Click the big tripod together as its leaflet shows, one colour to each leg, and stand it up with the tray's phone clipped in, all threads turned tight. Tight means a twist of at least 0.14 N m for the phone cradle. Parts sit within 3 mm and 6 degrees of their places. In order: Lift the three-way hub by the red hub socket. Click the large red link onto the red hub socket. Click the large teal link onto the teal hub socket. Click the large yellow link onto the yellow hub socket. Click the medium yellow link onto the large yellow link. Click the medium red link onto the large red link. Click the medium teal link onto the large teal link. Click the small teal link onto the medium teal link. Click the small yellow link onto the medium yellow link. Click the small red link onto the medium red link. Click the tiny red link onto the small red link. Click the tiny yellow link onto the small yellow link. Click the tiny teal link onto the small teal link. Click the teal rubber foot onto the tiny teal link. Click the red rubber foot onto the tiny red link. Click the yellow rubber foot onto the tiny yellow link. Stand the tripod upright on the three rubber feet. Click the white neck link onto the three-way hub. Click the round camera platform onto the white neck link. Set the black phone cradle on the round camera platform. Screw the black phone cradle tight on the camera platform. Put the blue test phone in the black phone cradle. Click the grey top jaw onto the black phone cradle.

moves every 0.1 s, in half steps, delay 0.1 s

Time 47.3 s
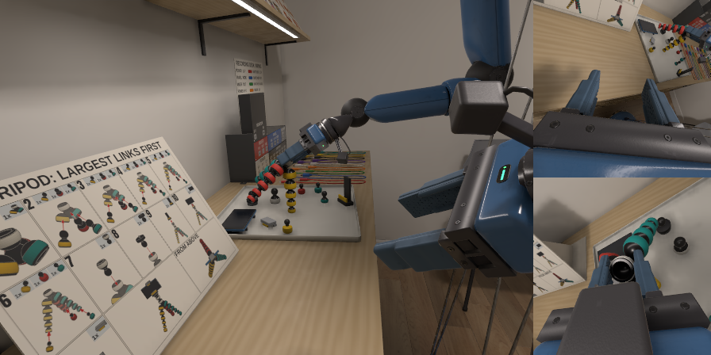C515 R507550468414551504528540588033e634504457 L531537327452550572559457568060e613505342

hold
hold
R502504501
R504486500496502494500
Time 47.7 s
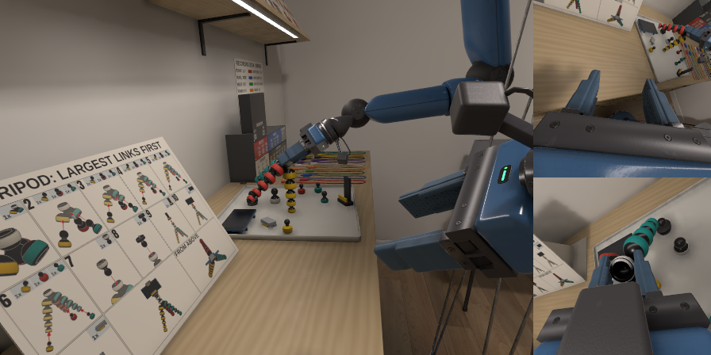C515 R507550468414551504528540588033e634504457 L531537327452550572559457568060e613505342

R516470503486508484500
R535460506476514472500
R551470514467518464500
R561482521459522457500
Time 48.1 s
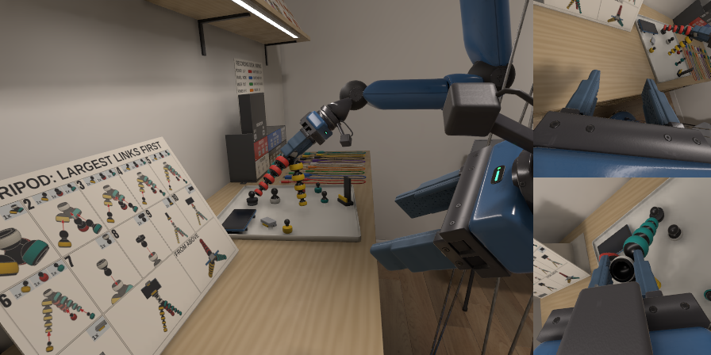C515 R512544469424565502541545579033e636504457 L530537327452550572559456568060e613505342

R565492527455520456500
R566498534454518457500
R566502537456514458500
R565504536459510462500
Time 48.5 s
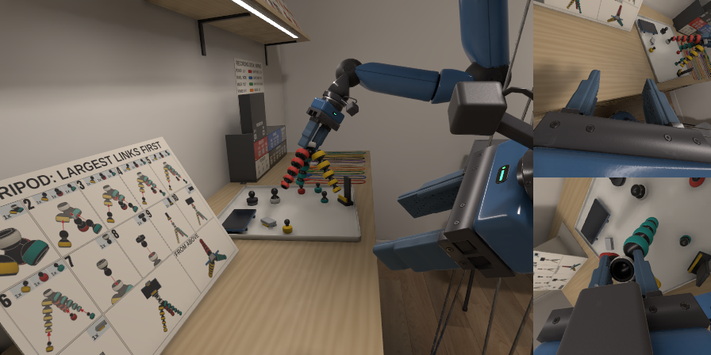C515 R526543476448584485567551555033e631505454 L530537327452550572559457568060e614505342

R551504527469506472500
R532504516482502482500
R514502507491502491500
hold
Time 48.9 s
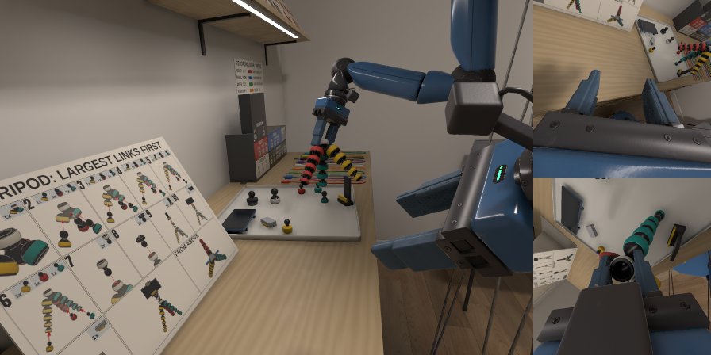C515 R536544481463588470578547542033e624506455 L530537327452550572559457568060e613505342

hold
R503514499498498499500
R504528500
R502530501
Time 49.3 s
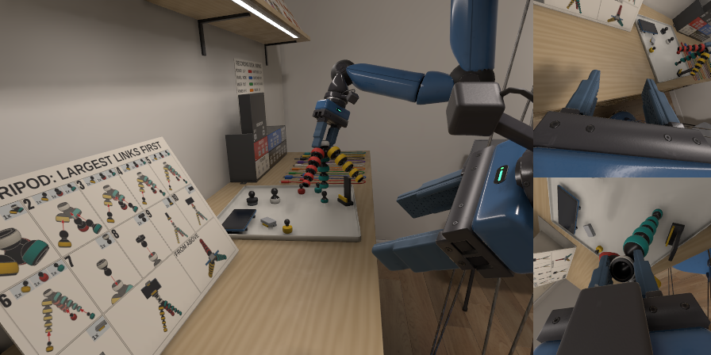C515 R536547481464588469578547542033e623506455 L530537327452550572559456568060e613505342

R502526501
R503522499
R503518499
R500518500
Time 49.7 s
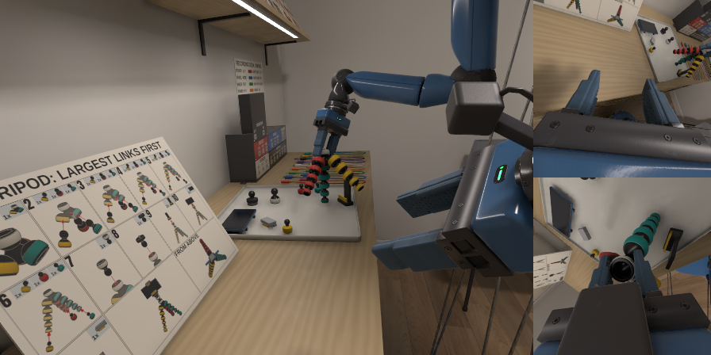C515 R536552481464588469578547542033e624506455 L530537327452550572559457568060e613505342

R500524500
hold
hold
hold
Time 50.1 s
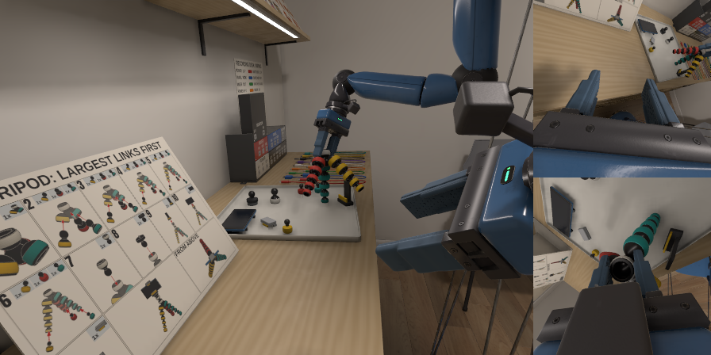C515 R536552481463587469577548542033e623505455 L531537326452550573559457568060e614505342

R500502500499500497500
R500476504499502497500
R495442529499514497500
R493418559500530500500
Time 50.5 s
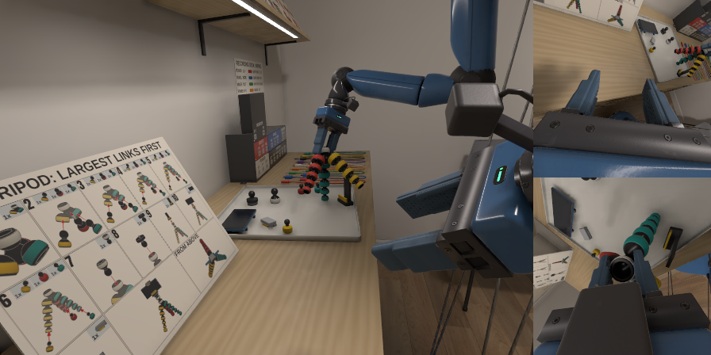C515 R536549482464588469579547540033e623506455 L530538327452550572558456568060e613505342

R493430588500544500500
R494458604500550500500
R494492581500540500500
R496516549500524500500
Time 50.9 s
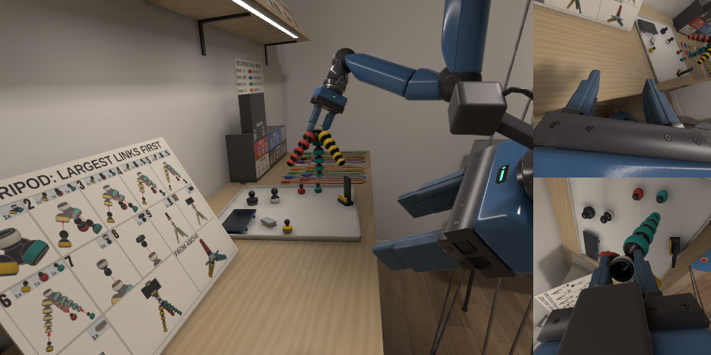C515 R534536501456588482588547512033e617506459 L530537327452550572559457568060e613505342

R498516521
hold
R501498498
hold
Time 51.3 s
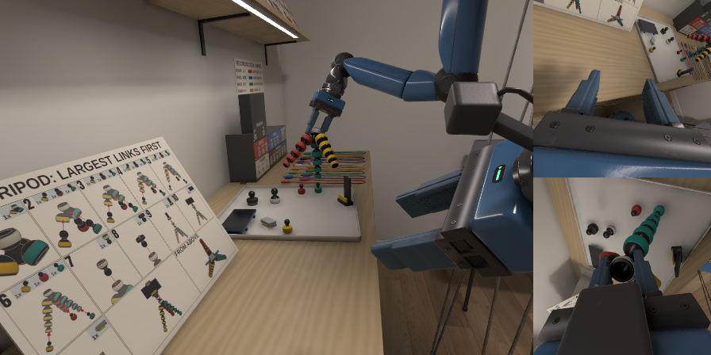C515 R534539505455588485588546506033e616506460 L530537327452550572559457568060e613505342

hold
hold
R500514500499502502500
R498528499
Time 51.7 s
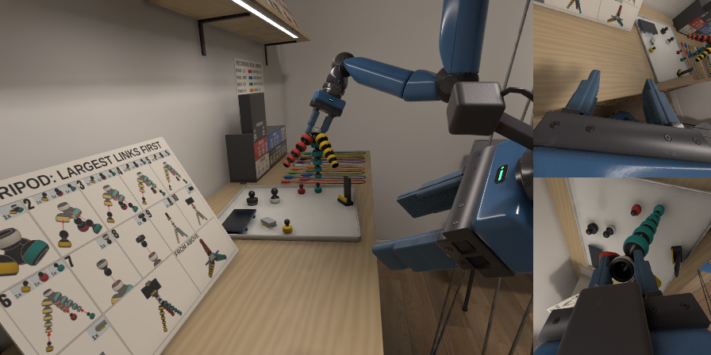C515 R534539505454588485588547507033e616506460 L530537327452550572559457568060e613505342

R501528498
R501520498
R500518500
R500518500
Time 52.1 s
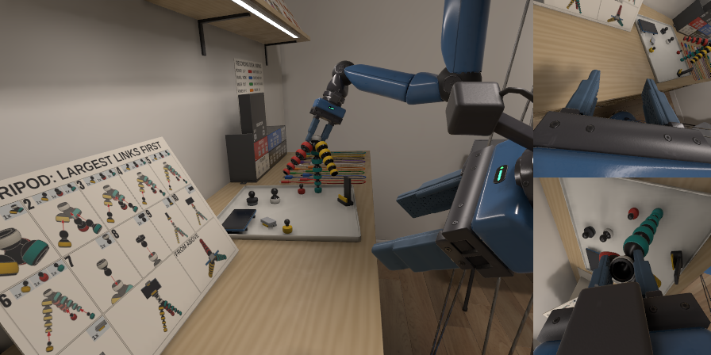C515 R534546505454588485588547506033e618506459 L530537327452550572559457568060e613505342

R502518501
R502522501
R500522500
R500522500498500499500
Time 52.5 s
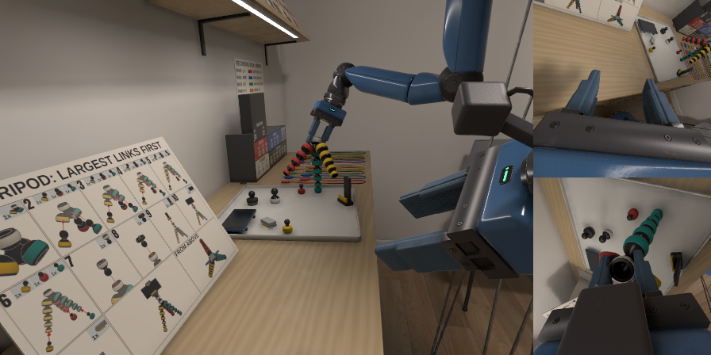C515 R534546505453587486588548506033e618506459 L531537326452550573559457568060e613505342

hold
hold
R498504499
R497482501502500496500
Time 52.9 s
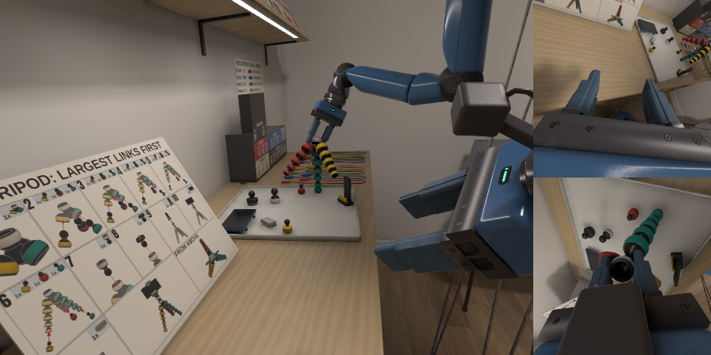C515 R534546505453587485587548506033e618506459 L531537326452550573559457568060e613505342

R492450512511490487500
R486426520524480478500
R482436523536472468500
R476458522545464462500
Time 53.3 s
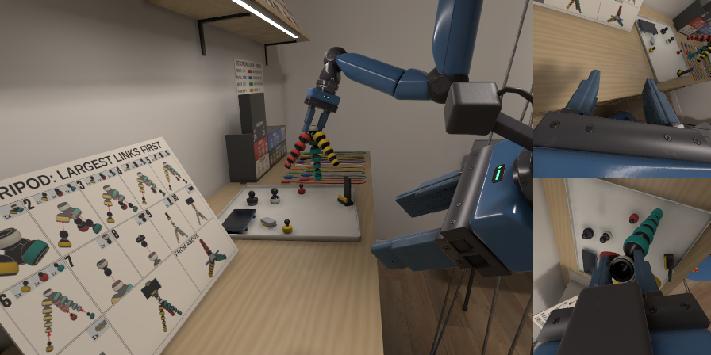C515 R532536508466594493591535520033e613506463 L530537327452550572559457568060e613505342

R472476515551462460500
R471490508551464460500
R476508499552466461500
R481522493550468466500
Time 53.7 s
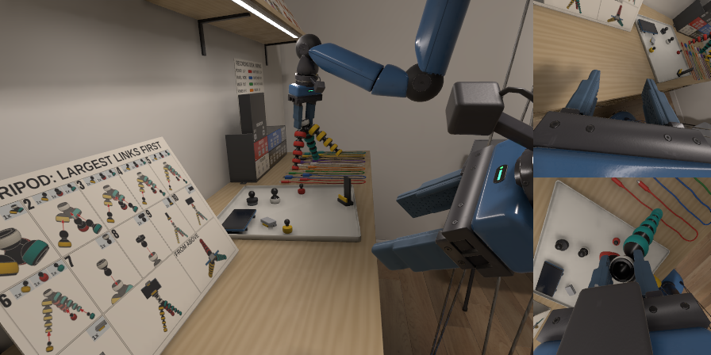C515 R526532511494597525586492551033e600504467 L530537327452550572559457568060e613505342

R488530492536478477500
R496530494520488487500
R502518496
R500506500503498499500
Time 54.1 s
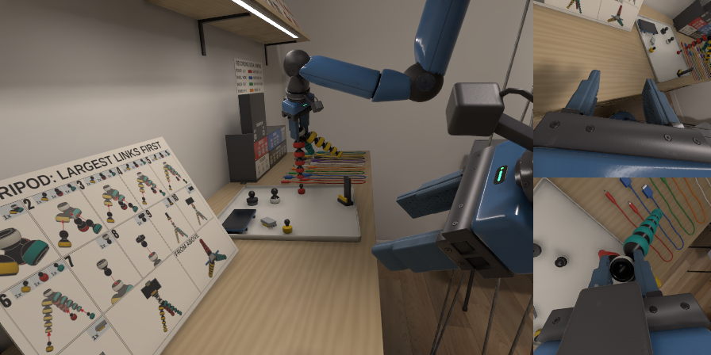C515 R524539510503588547574467558033e598504464 L530537327452550572559456568060e613505342

R500500500
hold
R501500498
R501512498
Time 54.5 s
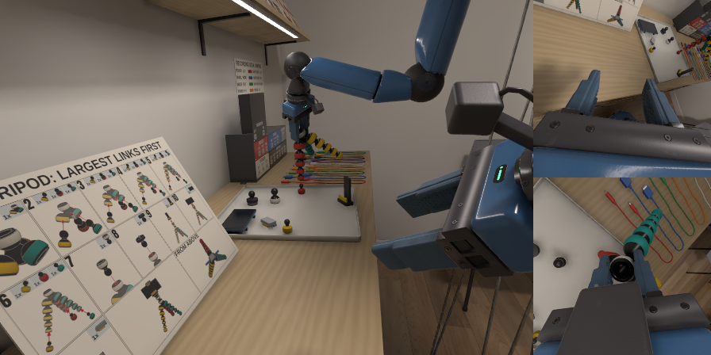C515 R524539510503588547574467558033e598504464 L530537327452550572559457568060e613505342

R500524500
R500524500
R500520500499500497500
R500518500
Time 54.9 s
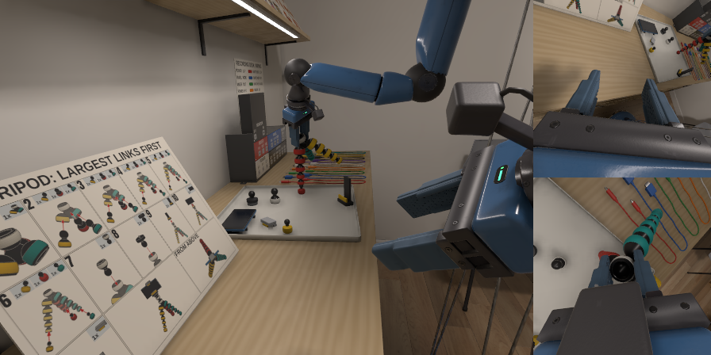C515 R524544510503588547574466559033e599504464 L530537327452550572559457568060e613505342

R500518500500500500500
R503516499
R503522499
hold
